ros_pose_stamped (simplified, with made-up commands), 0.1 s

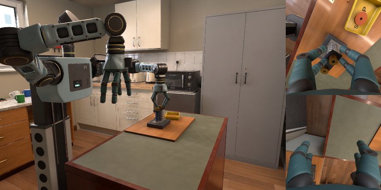R 481 -338 1144, 0 0 -100, 0 100 0, 112, tips 19 -66 131, 19 66 131, -19 66 131, -19 -66 131. L 524 210 989, 0 0 -100, 94 34 0, 30, tips 19 23 131, 19 -23 131, -19 -23 131, -19 24 131. Base. Camera 730 -905 1253, -27 95 -18, 96 27 -1
right_pose: {position: {x: 0.4811, y: -0.3380, z: 1.1444}, orientation: {x: 0.000, y: -1.000, z: -0.001, w: 0.001}}
right_gripper: {position: 0.1117}
right_thumb: {thumb_x: 0.0186, thumb_y: -0.0659, thumb_z: 0.1312}
right_index: {index_x: 0.0186, index_y: 0.0657, index_z: 0.1312}
right_middle: {middle_x: -0.0186, middle_y: 0.0657, middle_z: 0.1312}
right_ring: {ring_x: -0.0186, ring_y: -0.0657, ring_z: 0.1312}
left_pose: {position: {x: 0.5244, y: 0.2104, z: 0.9895}, orientation: {x: 0.573, y: 0.819, z: -0.001, w: 0.002}}
left_gripper: {position: 0.0298}
left_thumb: {thumb_x: 0.0186, thumb_y: 0.0230, thumb_z: 0.1308}
left_index: {index_x: 0.0186, index_y: -0.0230, index_z: 0.1309}
left_middle: {middle_x: -0.0186, middle_y: -0.0234, middle_z: 0.1310}
left_ring: {ring_x: -0.0186, ring_y: 0.0239, ring_z: 0.1308}
base: {forward: 0.0000, left: 0.0000, turn_left: 0.000}

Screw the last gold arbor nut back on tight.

right_pose: {position: {x: 0.4812, y: -0.3383, z: 1.1443}, orientation: {x: 0.000, y: -1.000, z: -0.001, w: 0.001}}
left_pose: {position: {x: 0.5153, y: 0.2036, z: 0.9895}, orientation: {x: 0.298, y: 0.955, z: -0.002, w: 0.000}}
left_gripper: {position: 0.0299}
left_thumb: {thumb_x: 0.0186, thumb_y: 0.0229, thumb_z: 0.1308}
left_index: {index_x: 0.0186, index_y: -0.0237, index_z: 0.1317}
left_middle: {middle_x: -0.0186, middle_y: -0.0235, middle_z: 0.1307}
left_ring: {ring_x: -0.0186, ring_y: 0.0239, ring_z: 0.1306}
base: {forward: -0.0002, left: 0.0002, turn_left: 0.000}
